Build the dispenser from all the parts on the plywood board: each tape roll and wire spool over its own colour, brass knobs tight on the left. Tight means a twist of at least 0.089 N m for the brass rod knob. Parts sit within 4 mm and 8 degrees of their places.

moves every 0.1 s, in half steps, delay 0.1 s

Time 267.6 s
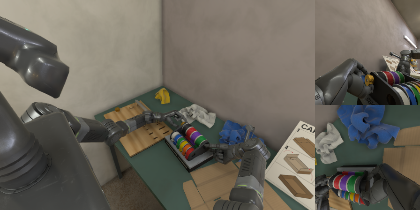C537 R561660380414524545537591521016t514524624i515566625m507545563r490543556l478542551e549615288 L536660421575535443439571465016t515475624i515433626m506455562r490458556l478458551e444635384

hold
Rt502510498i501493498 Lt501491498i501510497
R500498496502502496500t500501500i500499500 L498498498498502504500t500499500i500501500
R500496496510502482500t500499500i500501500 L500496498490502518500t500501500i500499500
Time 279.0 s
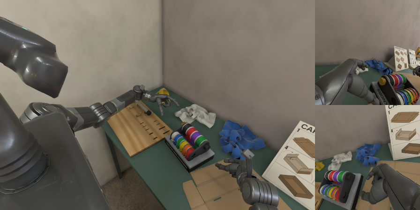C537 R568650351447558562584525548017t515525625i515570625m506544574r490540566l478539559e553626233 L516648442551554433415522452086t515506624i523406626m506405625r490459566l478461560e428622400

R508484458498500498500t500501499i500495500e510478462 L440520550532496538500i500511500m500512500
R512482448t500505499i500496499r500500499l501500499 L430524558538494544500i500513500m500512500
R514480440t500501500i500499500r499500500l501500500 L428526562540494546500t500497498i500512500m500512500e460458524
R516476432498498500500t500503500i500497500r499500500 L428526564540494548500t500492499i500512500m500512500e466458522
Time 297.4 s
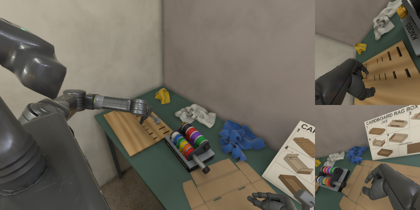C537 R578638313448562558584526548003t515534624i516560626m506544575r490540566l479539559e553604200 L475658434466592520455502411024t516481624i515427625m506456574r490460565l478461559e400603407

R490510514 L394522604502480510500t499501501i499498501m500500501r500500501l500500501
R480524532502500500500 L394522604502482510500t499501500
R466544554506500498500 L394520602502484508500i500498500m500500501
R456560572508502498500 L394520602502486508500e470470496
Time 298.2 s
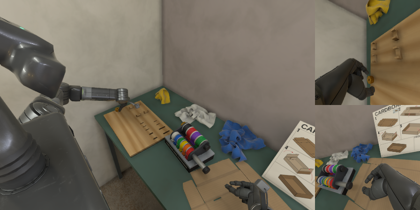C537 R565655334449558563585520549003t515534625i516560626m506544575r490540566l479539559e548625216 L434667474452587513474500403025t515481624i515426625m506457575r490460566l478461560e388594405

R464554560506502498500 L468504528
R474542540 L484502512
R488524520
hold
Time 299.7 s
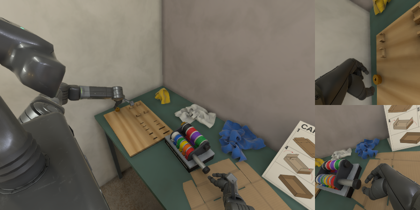C537 R559665346450557566585518549003t515534625i516560626m506544575r490540566l479539559e543634225 L428669480452587513475500403025t515481624i515426625m506457575r490460566l478461560e388594405

R492498516 L502540498500500502500
R492498516 L500534500
R494498510 L500522498
L500508498
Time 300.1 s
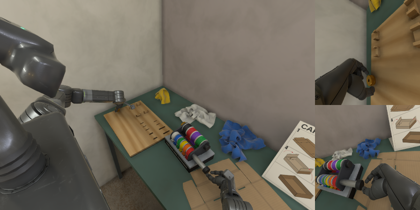C537 R557665349450557566585518549003t515534625i516560626m506544575r490540566l479539559e543636228 L428676480451586512476500403025t515481624i515426625m506457575r490460566l478461560e391598405

hold
hold
hold
Lt500495500i499505500
hold
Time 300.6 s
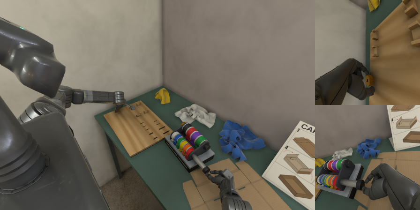C537 R557665349450557566585518549003t515534625i516560626m506544575r490540566l479539559e543636228 L428676480451586512475500403024t515480624i515426625m506457575r490460566l478461560e391599405

Lt500495500i500505500
Lt500496500i500505500
Lt500496500i500505500
Lt500499500i500502500
Lt501492498i502508498m500500498r500500498l501500499
Lt501485496i502516496m500500497r500500497l501500497
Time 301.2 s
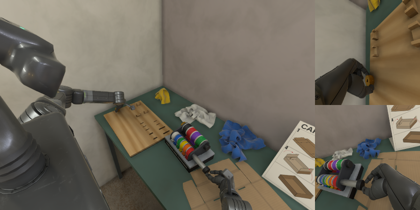C537 R557665349450557566585518549003t515534625i516560626m506544575r490540566l479539559e543636228 L428676480451586512475500403017t515476625i515431626m506457574r490460566l478461560e391599405

Lt502480494i503520494m500500497
Li502519494m500500497r500500497l501500497
R498500500 L502484496500500498500t502480494i503520493m500500497r500500497
R496500506 L506464494496502496500m500500497r500500497l500500498
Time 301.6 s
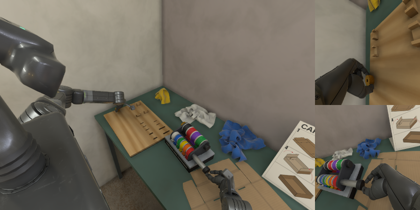C537 R557665349450557566585518549003t515534625i516560626m506544575r490540566l479539559e543636228 L428676480451586512475500403015t515474624i515432625m506456571r490460563l479461556e391598405

R492498510 L524440484488504488500i503520494m500500497r500500497l500500498
R492498514 L552428466472506478500t501483495i502517495m500500497r500500497l500500498
R490498514i499501500 L578428446460508468500t501481495i502519495m500500497l500499498
R492498514 L598436434454510462500t501480495i502520494m500500497r500499498l500499498
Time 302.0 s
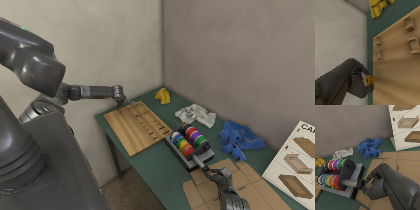C537 R555665352450557566585517549003t515533625i516560626m506544575r490540566l479539559e542637231 L435666475460592503472491404015t515474624i516433625m506456567r490460559l479460554e388592405

R492498514 L606452428454510462500m500500497l500499498
R492498514 L614466424454510464500t501480494m500499498e526506510
R492500514 L616480422456508466500r499499499l500499499e536516512
R492500514 L618488420458508466500
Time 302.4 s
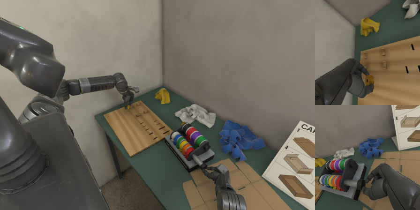C537 R554665355450557566585518549004t515533624i515561626m506544575r490540566l479539559e541638233 L457658460483596476461471412015t515474624i515433626m506456563r490460558l478459552e392592407

R490498514 L618494420460508466500
R490498514 L618498420460508466500m500499499r500499499
R490498514 L618500422460508466500
R492498514 L618504420458508466500
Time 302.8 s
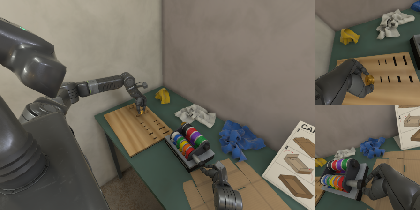C537 R552665358450557566585518549004t515533625i515560626m506544575r490540566l479539559e540640236 L480657444502587451449459425015t515474624i515432626m506455563r490458557l478458551e401600408

R492498512 L616506420458508464500
R490498514 L614510422454510462500r500499499
R490498514 L608516424454510462500
R490498514t501500499 L598524428454508464500
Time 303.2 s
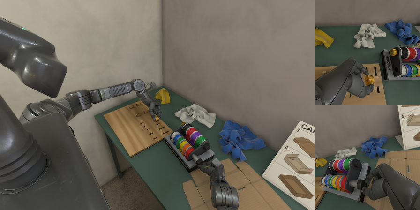C537 R550665361450557566585518549004t515533625i515560626m506544575r490540566l479539559e539641239 L504658428517566427433453442015t515474624i515432626m506455562r490458556l478458551e415611406

R492498510 L576528440464506470500e564548476
L552528454478504480500
L528522470
Rt501500500i500498499 L512516480498500498500
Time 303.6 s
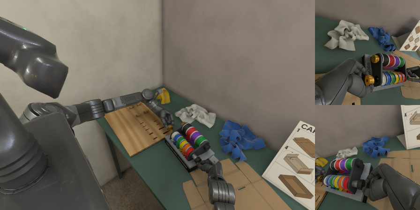C537 R549665362450557566585518549004t515533624i515560625m506544575r490540566l479539559e538641241 L518663417523545414423454455015t515474624i515432626m506455562r490457556l478458551e425619402

Rt501506499i501493498m500500498r500500498l500500499 L504506490
Rt501512497i502487496m500500497r500500497l500500497 L500502494
Rt502518494i503481493m500500497
Rt503516495i503483494m500500497r500500497l501500497 L498498498500500500500
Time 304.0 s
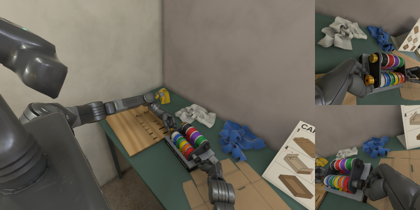C537 R549665362450557566585518549000t514536623i516558625m506544572r490540564l479539558e538641241 L519665415524545414423455455015t515474624i515432626m506455562r490457556l478458551e425620401

R498498498t500492503i499507502m500500502r500500502l500500502
Rt500492503m500500502r500500502l500500502
Rl500500503
Ri499506502m500500501r500500501
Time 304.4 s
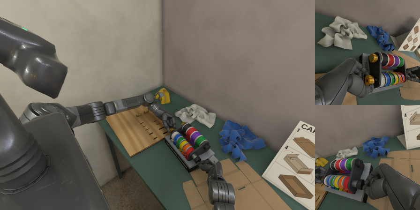C537 R549665362450557566585518549000t515535624i516557625m506544573r490540565l479539558e538641241 L519665415524545414423454455015t515474624i515432626m506455562r490457556l478458551e425620401

Ri499505501r500500501 L502496496
R496498506 L506496488498500498500
R492498510i500501500 L510496478496500500500
R490498512i500499500 L508498480492498508500
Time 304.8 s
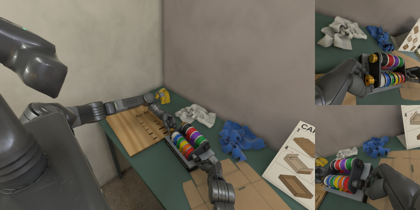C537 R549666363450557566585518549004t514533625i515561626m506544574r490540566l479539559e538642242 L520665414524544413423455456015t515474624i515432626m506455562r490457556l478458551e426620401

R492498510 L506498492490498518500
R492498510t501500500e502500510 L502498500486500524500
R492498510 L502500500484500528500
R492498510t502500500 L502500498484500528500
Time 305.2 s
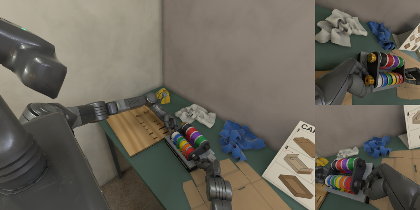C537 R548666365450557566585518549004t514533625i515561626m506544574r490540566l479539559e538642244 L521665413519539410429442459015t514474624i515432626m506455562r490457556l478458551e431618402

R492498508 L502500498486500526500
L500500498492502516500
Rt502501499
hold
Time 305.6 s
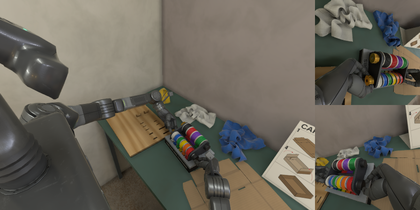C537 R547666367451557566585518549004t514533625i515560626m506544574r490540566l479539559e537642245 L521665413514535407439429465015t514474624i515433625m506455562r490457556l478458551e438616402

Ri500499499 L500498496500500500500
R496496502
Rt503501500
Rt503494500i500507499
Rt503487500i499514499
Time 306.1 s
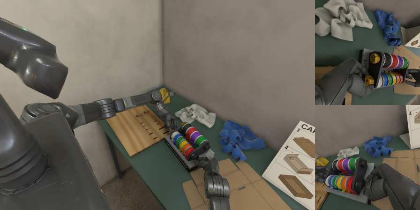C537 R547666367451557566585518549006t514532624i516561625m506544574r490540566l479539559e537642245 L521665413514535407439429465015t514474624i515433625m506455562r490457556l478458551e438616402

Rt503483500i499518500
Rt504483501i500510501
Rt501492500i500502501
Rt498501500i500497500
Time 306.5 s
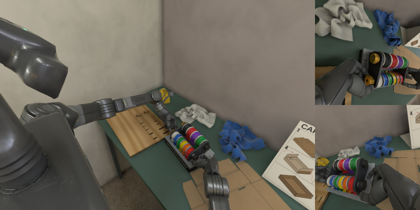C537 R547665367450557566585518549031t518515624i515577625m506544574r490540566l479539559e537642245 L521665413514535407439429465015t515474624i515433625m506455562r490457556l478458551e438616402

R502498494502500496500t498504500i500498500
R502498490504500490500t498504500i500499500
R500498490506502480500
R496496496510502466500
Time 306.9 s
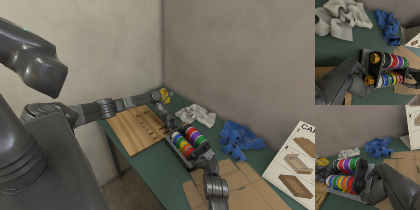C537 R547666366454558567586511549026t515519624i515575625m506544574r490540566l479539559e536643244 L521665413514535407439429465015t515474624i515433625m506455562r490457556l478458551e438616402

R490494502514502454500
R486496504516502446500
R486496504516504444500
R486496504516504444500
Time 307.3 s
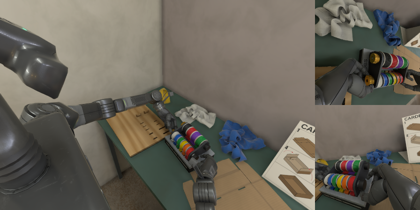C537 R546665367476563573585477547025t515519624i515575625m506544574r490540566l479539559e524649243 L521665413514535407439429465015t515474624i515433625m506455562r490457556l478458551e438616402

R488496504514502450500
R492500502510502462500
R496500500508502476500
R498500498
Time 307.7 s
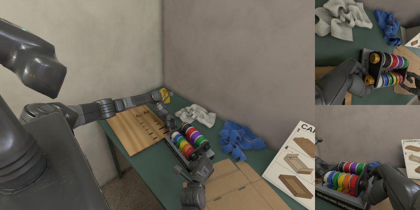C537 R545665369494562578576452544025t515519624i515575625m506544574r490540566l479539559e512654244 L521665413514535407439429465015t515474624i515433625m506455562r490457556l478458551e438616402

R498498498502500496500
hold
hold
hold
hold
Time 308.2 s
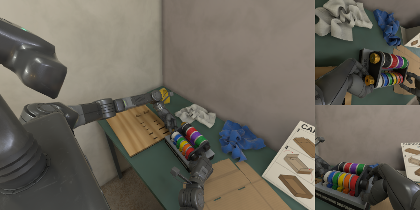C537 R545665369495561579575450543025t515519624i515575625m506544574r490540566l479539559e511654244 L521665413514535407439429465015t515474624i515433625m506455562r490457556l478458551e438616402

R500496498
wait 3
Rt500501500i500498500
Rt500504500i500496500
Ri500496500
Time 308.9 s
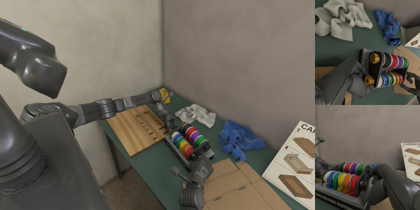C537 R545665369495561579575450543024t515520624i515573625m506544574r490540566l479539559e511654244 L521665413514535407439429465015t515474624i515433625m506455562r490457556l478458551e438616402

Rt500504500i500496500
Rt500503500i500496500
Rt500503500i500496500
Rt500503500i500495500
Rt500499500i500499500
Rt500506499i501493498m500500499r500500499l500500499
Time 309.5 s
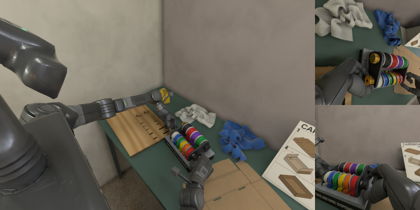C537 R545665369495561579575450543017t515524624i515569626m506544574r490540566l479539559e511654244 L521665413514535407439429465015t515474624i515433625m506455562r490457556l478458551e438616402

Rt501514497i502485496m500500497r500500497l500500497
R500498498500500502500t502520495i503480494l501500497 L500498496502500498500
R502496498492500516500m500500497r500500497 L498496496508500484500
R504496500482500532500t501519495i502481494m500500497r500500497l501501498 L496496496518500468500
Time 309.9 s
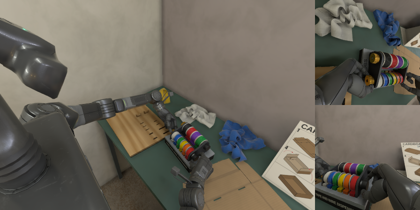C537 R545665369493562578577453544015t515526624i516567625m506544571r490540563l479539557e513654244 L521665413515536408436432463015t515474624i515433626m506455562r490457556l478458551e436616402

R506496504470500550500m500500497l501500498e598464516 L494496494528500450500
R508496504464500562500t502520494m500500497r500500497l500500498 L494496494536500438500
R510498504460500570500m500500497r500500497l500500498 L492496492540500430500
R510500504458500572500 L492496492540500428500
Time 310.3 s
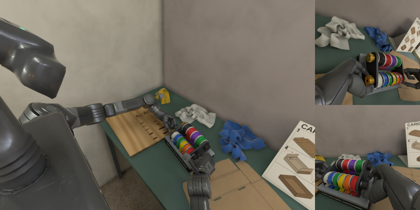C537 R545665369468570563587495549015t514525624i515567625m507544567r490540560l479540554e530646249 L520665412530546417417470453015t515474624i515432626m506455562r490457556l478458551e421624399

R510502504458498572500m500500497r500501498l500501498 L492498492540500428500
R510504506458498570500 L494500492540500430500t500481495i504521493e472560440
R510506504460500570500 L492500492540498430500e492562434
R508506504460500568500m500501498r499501499l500501499 L492502492540498430500e514560432
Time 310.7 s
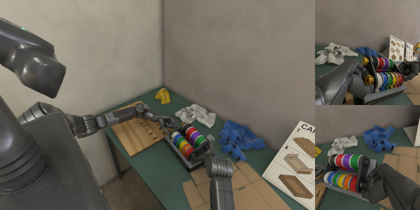C537 R546665370435562544576549543015t515525624i515566625m507544564r490541558l479541552e540638261 L520665412553548430416524452015t515474624i515433625m506455562r490457556l478458551e415635388

R506506504468500556500 L494502492532498442500e526548444
R504504502474500542500 L496502494524500456500e530532462
R502502498486500524500i503483495r500501499 L498502496514500476500
R502500496 L498500498506502490500
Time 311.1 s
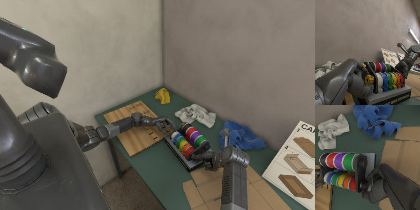C537 R546665370418546534556576532016t514525624i515566625m507545563r490542557l478541551e543633271 L519665412568540438429557459015t515474624i516433625m506455562r490457556l478458551e419642379

hold
hold
hold
hold
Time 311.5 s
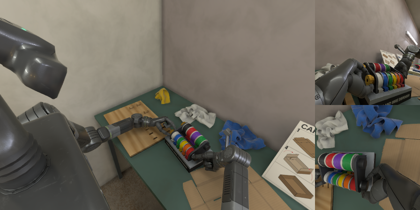C537 R546665370418546534556576532016t515525624i515566625m507545563r490542556l478541551e543633271 L519665412568540438429558459015t515474624i516432625m506455562r490457556l478458551e420642379

Rt501511498i501491498 L500498500500500502500t500490498i501511498
R502498496502500496500t500501500i500499500 L500498500498500506500t500501500i500501500
R500496496512500480500t500499500i500501500 L502498500488500520500i500499500
R498494494522500460500t500499500i500502500 L504496500478500540500t500501500i500499500
R494492494536500438500t500499500i500502500 L508494500466500562500t499502500i500498500
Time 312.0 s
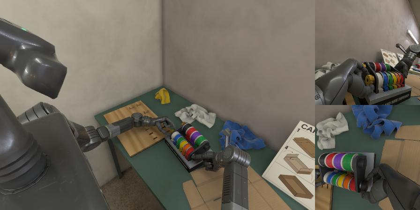C537 R546665370422551536562570536019t515522624i515567625m507545563r490542556l478541551e542635267 L519665412564542436424549457018t515476625i516430626m506455562r490457556l478458551e418640382

R490492492544500424500t499498500i500503500 L510494500458500578500t499502500i500498500e480428578
R486494490550500416500 L510496500454498584500t500505500i500496500m500501504r500500503l500501502e506416584
R486494490552500414500t499499499i500502500 L510498502452498588500t500503500i499498500m500501506r500501503l501503503
R484494490554500412500 L510500504452498588500r500502507l501502505
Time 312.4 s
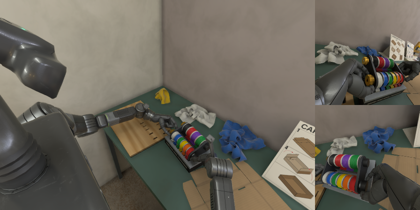C537 R546665369454570554585519549023t515520625i515570625m507545563r490542556l478541551e535643251 L520665412540549423413493451023t515479625i516427626m506455564r490458557l478459552e418625397

R484496492552500416500i500502500m500499505r500500503l500499502 L508502504452500586500m500500506r500501504l500501503
R484498492542500428500t500501500m500499506r500499504l500498505 L506502502460500572500m500500505r500501503l500500502
R488500494532500446500i500502500m500500506r500498507l500499504 L504498500470500554500m500500502r500500502l500500502
R494500496518500468500m500500506r500499505 L502498498484500532500m500500502
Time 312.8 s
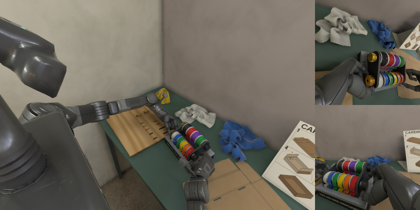C537 R545665369490565575579460546023t515520624i515572625m507544567r490541560l478540555e515652244 L521666413516538409433437461024t515480625i515427626m506456572r490459562l478461556e435616402

Rm500500505r500499505l501500502 Lm500500502r500500502
Rm500500504r500500502 Lr500500502l501500502
Rr500500502 Lr500500502
Rl500500502 Lm500500501
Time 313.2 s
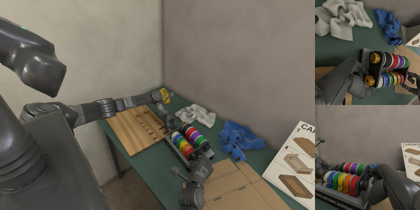C537 R545665369496562579575450543023t515521624i515573625m507544573r490540565l479540557e512654244 L521666413512535407439429465024t515480625i515427626m506456573r490459565l479461559e438615402

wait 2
L498498496i500500499
Rl500499501
hold
L500498498i500499500
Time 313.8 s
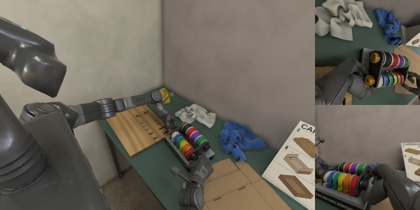C537 R545665369495562579575450543023t515521624i515573625m507544574r490540566l478539560e512654244 L521666413513535407439429465023t515480625i515428625m506456574r490459566l479461559e438615402

hold
Rl501500500
Rt500504500i500496500 Lt500494500i499503501
hold
Ri500496500 Lt500494500i500504500
Rt500503500i500496500 Lt500500499i500507500
